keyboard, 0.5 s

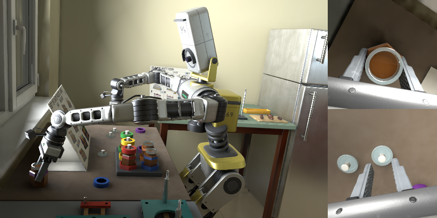R -222 480 1621, 0 100 0, 13 0 99, 33. L -385 502 969, -33 93 -17, -46 0 89, 52. Base. Camera 544, 2 23 97, 99 -10 0

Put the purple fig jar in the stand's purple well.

L> d35 r51 s5 q14 x12
